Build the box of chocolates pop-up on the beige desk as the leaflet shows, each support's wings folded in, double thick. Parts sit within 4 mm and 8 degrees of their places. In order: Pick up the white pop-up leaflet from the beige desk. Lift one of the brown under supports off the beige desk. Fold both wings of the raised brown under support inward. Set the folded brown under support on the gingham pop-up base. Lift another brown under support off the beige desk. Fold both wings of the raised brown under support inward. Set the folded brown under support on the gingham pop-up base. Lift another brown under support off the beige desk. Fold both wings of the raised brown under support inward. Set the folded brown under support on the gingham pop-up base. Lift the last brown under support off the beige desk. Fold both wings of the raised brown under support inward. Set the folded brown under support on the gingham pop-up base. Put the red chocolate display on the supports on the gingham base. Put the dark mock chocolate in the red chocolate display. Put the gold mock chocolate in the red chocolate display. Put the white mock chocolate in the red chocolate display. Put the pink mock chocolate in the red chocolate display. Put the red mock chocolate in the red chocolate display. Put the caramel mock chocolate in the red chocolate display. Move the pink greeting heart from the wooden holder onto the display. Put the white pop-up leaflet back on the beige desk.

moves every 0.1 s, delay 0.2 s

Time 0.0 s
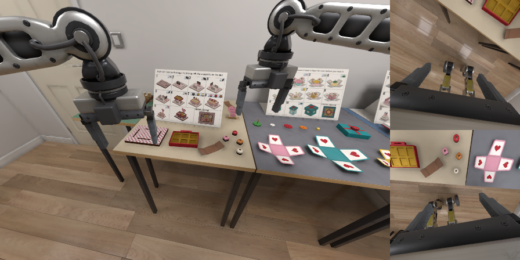C536 R549547340500600500599500516110e603503294 L461553310500600500599500517110e400508274 E492537

hold
R500498500 L500498500
R500493500e500493500 L500493500e500493500
R500486500e500485500 L500486500e500485500
R500479500e500480500 L500479500e500480500
R500475500e499478500 L500475500e501478500
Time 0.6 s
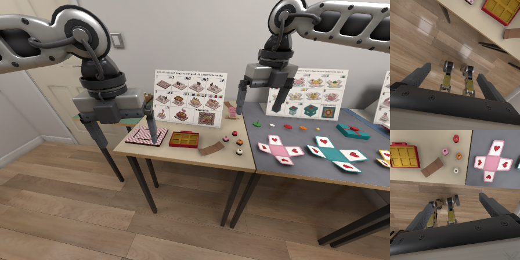C537 R549546340500600500599500516110e603503294 L461553310500600500599500517110e400508274 E492537

R500475500e499478500 L500475500e501478500
R500478500e500479500 L500478500e500479500
R500480500e500479500 L500480500e500479500
R500481500e500480500 L500481500e500480500
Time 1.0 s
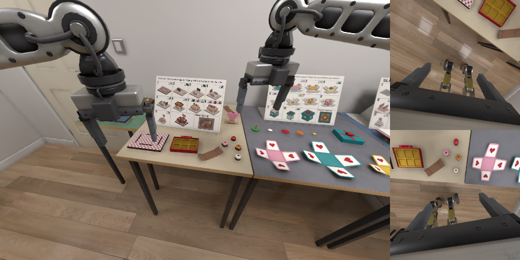C536 R549545340500600500599500516110e603503294 L461551310500600500599500517110e400508274 E492537

R500481500e500481500 L500481500e500480500
R500481500e500481500 L500481500e500481500
R500481500e500481500 L500481500e500481500
R500481500e500481500 L500482500e500481500
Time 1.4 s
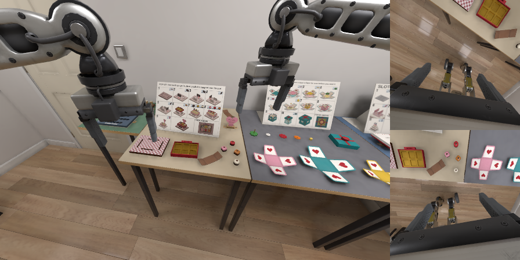C536 R549545340500600500599500516110e603503294 L461552310500600500599500517110e400508274 E492537

R500481500e500481500 L500481500e500481500
R500481500e500481500 L500481500e500481500
R500484500e501482500 L500485500e499483501
R500491500e501486500 L500491500e499487501
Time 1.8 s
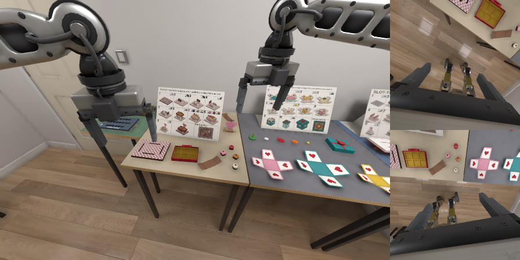C536 R549545340500600500599500516110e603502294 L461551310500600500599500517110e400507274 E492537

hold
hold
hold
hold
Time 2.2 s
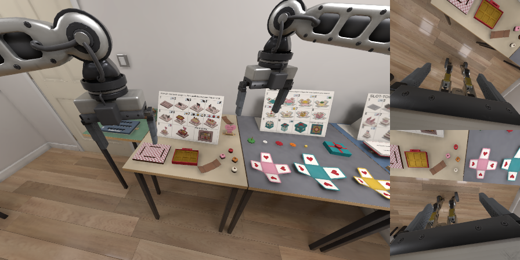C536 R549547340500600500599500516110e603503294 L461554310500600500599500517110e400508274 E492537

hold
B503500504
B513500516
B528501533
R498501503 B542502549
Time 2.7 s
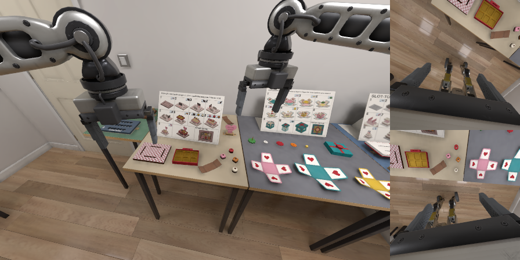C536 R549546340500600500599500516110e603503293 L461553310500600500599500517110e400508274 E492537

R497501504 L497502503 B551503559
B553503562
B549502558
B539502548
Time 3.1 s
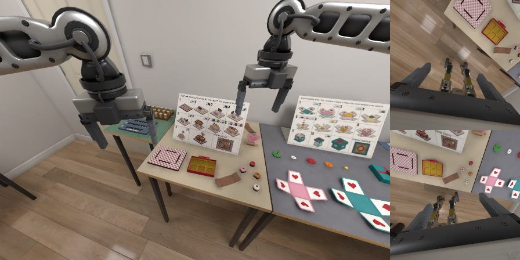C537 R548547340500600500599500516110e605503288 L461553310500600500599500517110e401508273 E492537

B526501532
L501499498 B512500513
R502499497 L502498498 B511500502
B522500498
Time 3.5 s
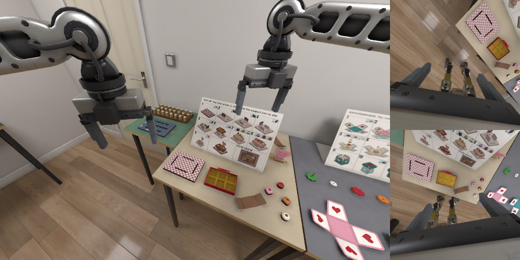C537 R549547340500600500599500516110e603503292 L461554310500600500599500517110e400508273 E492537

B537500499
L499503505 B544500500
B540500500
B526500500
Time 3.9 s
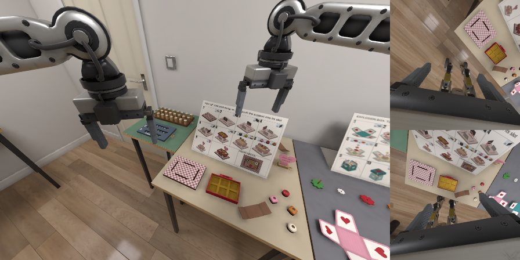C536 R549547340500600500599500516110e603503291 L461553310500600500599500517110e400508271 E492537

B511500498
B505500490
B510500477
R501500501 B518499463
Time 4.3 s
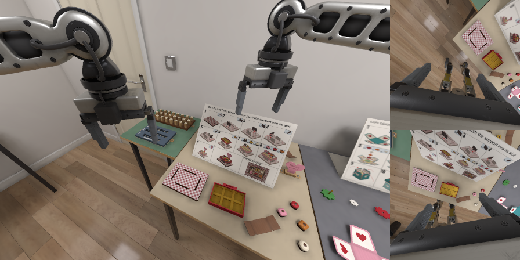C537 R549547340500600500599500516110e603503294 L462553310500600500599500517110e400508273 E492537

R502502503 L501501503 B525499451
R502501501 B531499441
B535498433
L500500501 B537497428
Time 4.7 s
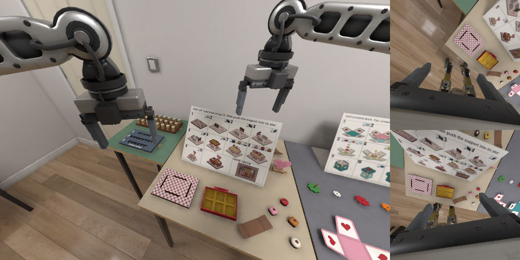C537 R549547340500600500599500516110e602503294 L462553310500600500599500517110e399508270 E492537

B538497426
B538498426
B537498429
B534498435
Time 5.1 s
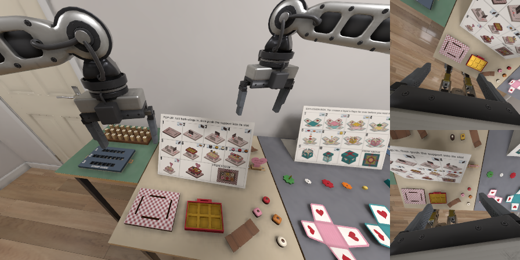C537 R549547340500600500599500516110e601503294 L462553310500600500599500517110e399508269 E492537

B529498444
B523499454
B517499465
B511500478
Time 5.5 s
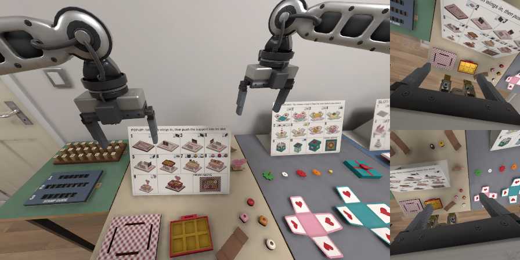C537 R549547340500600500599500516110e602503294 L462553310500600500599500517110e399508271 E492537

hold
R498499500 L499500499 B504500500
R498499499 B506500501
B506500500
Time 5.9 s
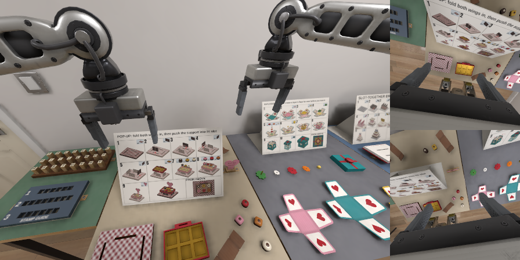C537 R549547340500600500599500516110e603503293 L462553310500600500599500517110e400508274 E492537

hold
hold
L500499498
hold
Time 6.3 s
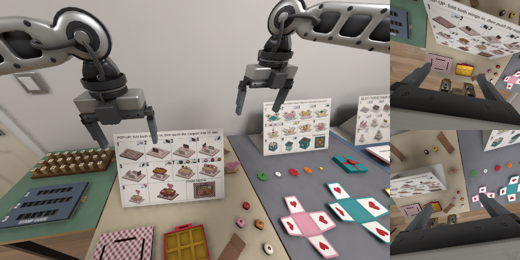C537 R549547340500600500599500516110e603503294 L461553310500600500599500517110e400508274 E492537

hold
hold
hold
E501504
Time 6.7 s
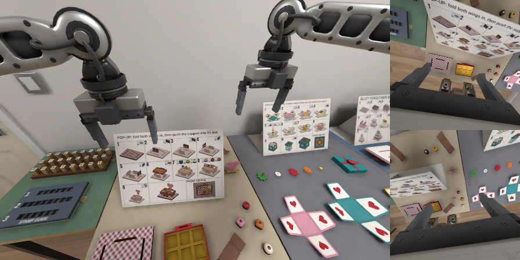C537 R549547340500600500599500516110e603503294 L461553310500600500599500517110e400508274 E492537

E504524
E508552
E511574
E511577
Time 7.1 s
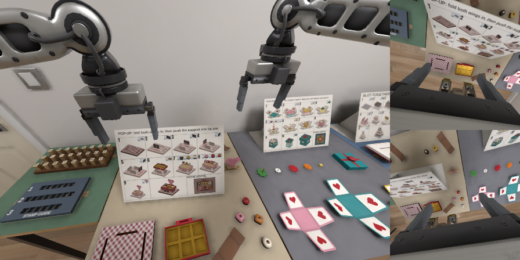C539 R550545340500600500599500516110e603502294 L462552311500600500599500516110e400507275 E492540

E508556
hold
hold
hold
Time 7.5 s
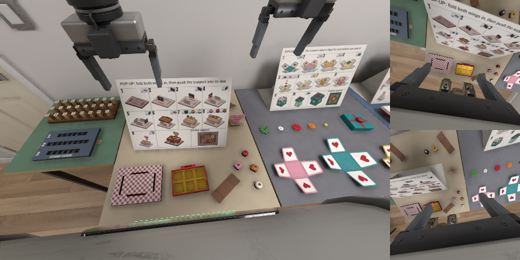C557 R554540343500600500599500512110e606496294 L465547317500600500599500512110e402501284 E495557

hold
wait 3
B499500493
B498500479
L501500500 B496500462
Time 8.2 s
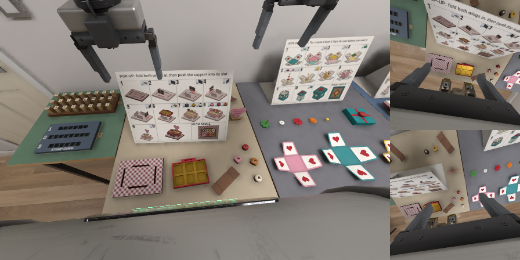C557 R554540343500600500599500511110e606496294 L466547318500600500599500512110e402501285 E495558

R502500499 B495500448
R502500499 B494500438
L501500500 B493501434
B493501435
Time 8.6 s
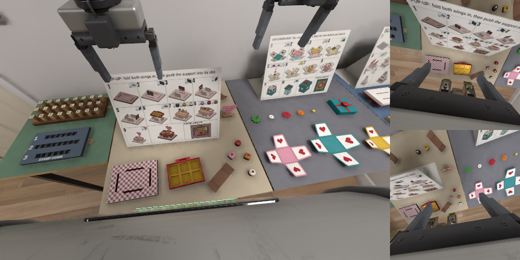C557 R554540343500600500599500511110e608496291 L466547318500600500599500512110e404501287 E495558

B494500440
B495500451
B496500466
B498500483
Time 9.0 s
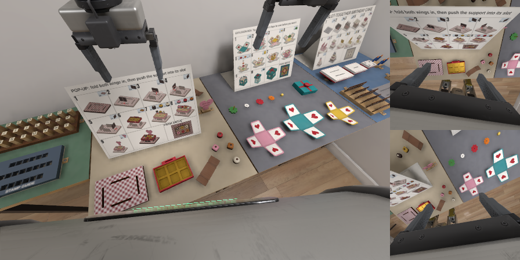C557 R554540343500600500599500511110e607496292 L466547318500600500599500512110e403501286 E495558

R498500500 L498500499
R498500501 L498500500
R499500501
hold
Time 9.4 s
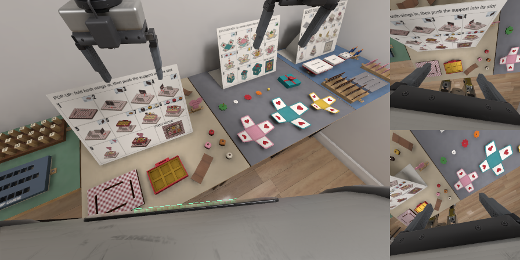C557 R554540343500600500599500511110e606496294 L466547318500600500599500512110e402501285 E495558

hold
hold
hold
L496499500
L485496501
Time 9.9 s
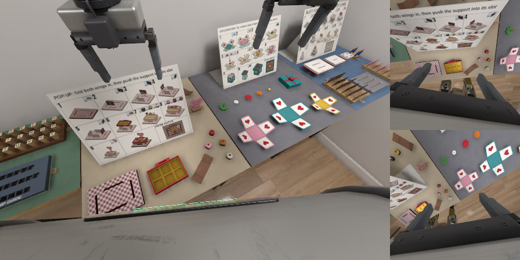C557 R554540343500600500599500511110e606496294 L465547318500600500599500512110e402501285 E495558

L469492501e482499483
L458489499e475497474
L456489496e475499472
L465491495
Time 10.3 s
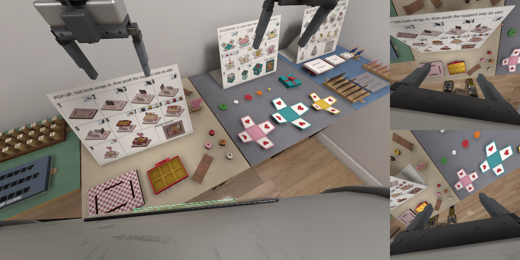C557 R554540343500600500599500511110e606496294 L454544318500600500599500512110e395501277 E495558

L480495496
hold
L499500500
hold
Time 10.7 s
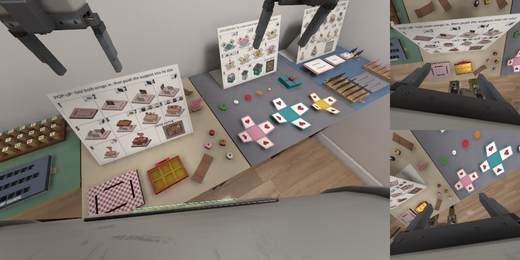C557 R554540343500600500599500511110e606496294 L444541316500600500599500512110e390502271 E495558

hold
R504506496 L500501501499494499500
R509514491500501500500 L500502503499486498500
R517525485500504500500 L500504505498474497500
R524533479500507500500 L500505506497465497496e499500499
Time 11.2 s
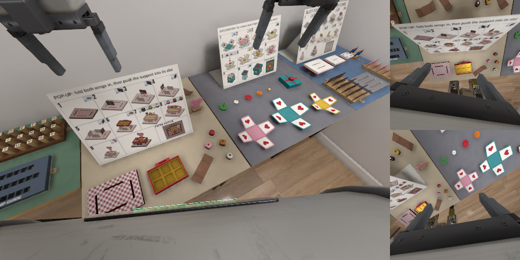C557 R555541343500600500599500512110e607497294 L444541316501600500599499515110e390502271 E495558

R529537475500510500500 L500505508496459496500e500498499
R532537474500513500500 L500505508495457496500e500498499
R532538473500514500500 L499505508494456497500
R532538473499514500500 L499505508493456497497
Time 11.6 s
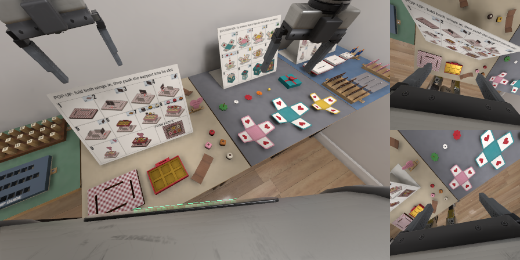C557 R566556333500600500600500499110e620507282 L444543319508600497575496566106e389502271 E495558

R532538473499515500500 L499506508493456497500
R532538473500515500500 L499506508492457498500
R532538473500514500500 L499506508491457498500e502497501
R533537474500513500500 L499505509490457498497
